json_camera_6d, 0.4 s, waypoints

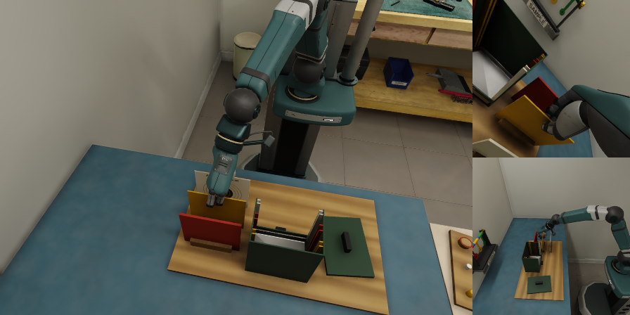R -47 100 727, -19 60 77, -30 72 -63, 0, tips 15 40 124, 23 52 124, 7 54 125. Base. Camera 757, 3 -65 -76
{"arm": {"position": [-0.047, 0.100, 0.727], "rotation": [0.935, 0.354, -0.040, -0.298, 0.716, -0.631], "gripper": 0.000, "thumb": [0.015, 0.040, 0.124], "index": [0.023, 0.052, 0.124], "middle": [0.007, 0.054, 0.125]}, "base": [0.000, 0.000, 0.000]}

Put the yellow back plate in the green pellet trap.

{"arm": {"position": [-0.047, 0.089, 0.714], "rotation": [0.934, 0.354, -0.040, -0.298, 0.716, -0.631], "gripper": 0.000, "thumb": [0.017, 0.056, 0.117], "index": [0.021, 0.046, 0.121], "middle": [0.005, 0.044, 0.120]}, "base": [0.000, 0.000, 0.000]}
